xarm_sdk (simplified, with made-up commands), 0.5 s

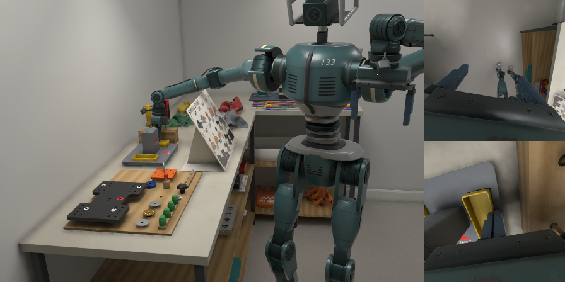R 103 -781 47, 13 0 -99, -89 -44 -12, 2. L 477 325 392, 0 0 -100, 0 -100 0, 110. Base. Camera 1488 564 673, -76 -56 -32, -58 81 -4
right.set_servo_cartesian([102.8, -781.0, 47.3, -173.3, -3.3, -63.8])
right.set_gripper_position(15)
left.set_servo_cartesian([476.7, 324.8, 391.9, -180.0, 0.0, 0.0])
left.set_gripper_position(850)
base.move(0.0, 0.0, 0.0)

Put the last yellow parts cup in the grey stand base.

right.set_servo_cartesian([104.5, -781.1, 37.4, -180.1, -0.4, -64.0])
right.set_gripper_position(0)
left.set_servo_cartesian([476.3, 325.3, 391.8, -180.0, 0.0, 0.0])
base.move(-0.1, 0.1, 0.0)
